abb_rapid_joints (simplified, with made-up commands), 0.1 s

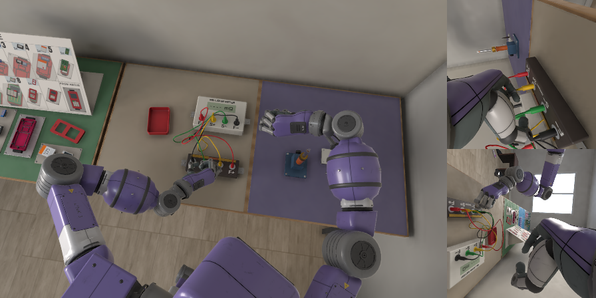R joints 114 13 -76 42 140 -73 -137, 645 64 286, 46 67 -59, -78 61 8, 10, tips 18 29 106, 17 65 108, 6 43 74, -10 40 66. L joints 103 64 -121 131 -24 -59 37, 486 208 73, 76 41 -50, -48 88 0, 18, tips 17 -24 107, 17 -71 107, 6 -43 74, -10 -40 66. Torso joints 420. Base. Camera 247 15 1068, 29 15 -94, 46 -89 1
T_ROB_R: MoveAbsJ [114.4,13.0,-76.5,42.4,140.1,-73.4,-136.6], v10, fine, tool0;
T_ROB_R: g_MoveTo 9.9;
T_ROB_R: Set_thumb [17.6,29.3,106.0];
T_ROB_R: Set_index [17.5,65.1,107.6];
T_ROB_R: Set_middle [6.3,43.3,74.1];
T_ROB_R: Set_ring [-10.2,40.3,65.8];
T_ROB_L: MoveAbsJ [102.7,63.8,-121.1,130.9,-24.4,-58.7,37.0], v10, fine, tool0;
T_ROB_L: g_MoveTo 18.4;
T_ROB_L: Set_thumb [17.0,-23.6,106.7];
T_ROB_L: Set_index [16.8,-70.8,107.5];
T_ROB_L: Set_middle [6.4,-43.2,74.0];
T_ROB_L: Set_ring [-10.2,-39.8,66.3];
Set_torso [420.2];
Set_base [0.0,0.0,0.0];

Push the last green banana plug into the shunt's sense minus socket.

T_ROB_R: MoveAbsJ [114.2,12.9,-76.5,42.3,140.1,-73.4,-136.7], v10, fine, tool0;
T_ROB_R: Set_thumb [17.6,29.0,106.3];
T_ROB_R: Set_index [17.4,64.7,107.6];
T_ROB_R: Set_middle [6.4,43.3,73.5];
T_ROB_R: Set_ring [-10.3,41.0,65.1];
T_ROB_L: MoveAbsJ [107.5,66.0,-121.2,136.4,-18.9,-60.1,33.0], v300, fine, tool0;
T_ROB_L: g_MoveTo 18.2;
T_ROB_L: Set_thumb [16.8,-23.3,106.4];
T_ROB_L: Set_index [17.0,-70.4,107.5];
T_ROB_L: Set_middle [6.5,-43.3,74.3];
T_ROB_L: Set_ring [-10.3,-39.8,66.4];
Set_base [0.1,0.2,0.0];
